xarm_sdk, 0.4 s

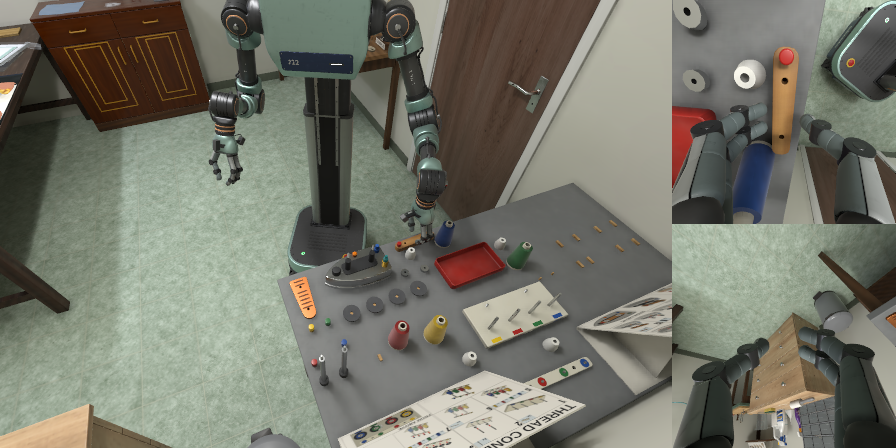R 390 -278 189, 39 -11 -91, 36 93 5, 32, tips 0 -25 145, 12 24 147, -12 24 147. L 438 372 50, 0 0 -100, -86 -52 0, 36, tips 0 26 145, 12 -27 147, -12 -27 147. Base. Camera 1185 195 942, -64 -8 -76, -12 99 0
right.set_servo_cartesian([390.3, -277.5, 188.5, 177.1, 23.8, 157.4])
right.set_gripper_position(217)
right.move_thumb(0.0, -25.2, 145.1)
right.move_index(11.5, 24.0, 146.6)
right.move_middle(-11.5, 24.0, 146.6)
left.set_servo_cartesian([437.8, 371.8, 50.3, 179.9, 0.0, -58.8])
left.set_gripper_position(242)
left.move_thumb(0.0, 26.4, 145.5)
left.move_index(11.5, -26.6, 146.6)
left.move_middle(-11.5, -26.5, 147.0)
base.move(0.0, 0.0, 0.0)

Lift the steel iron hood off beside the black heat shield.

right.set_servo_cartesian([390.3, -277.5, 188.4, 177.0, 23.7, 157.4])
right.set_gripper_position(218)
right.move_thumb(0.0, -25.5, 145.2)
right.move_index(11.5, 24.4, 146.7)
right.move_middle(-11.5, 24.4, 146.7)
left.set_servo_cartesian([468.5, 334.8, 107.3, 180.0, 0.0, -59.5])
left.set_gripper_position(282)
left.move_thumb(0.0, 30.1, 145.4)
left.move_index(11.5, -29.6, 146.5)
left.move_middle(-11.5, -29.6, 146.9)
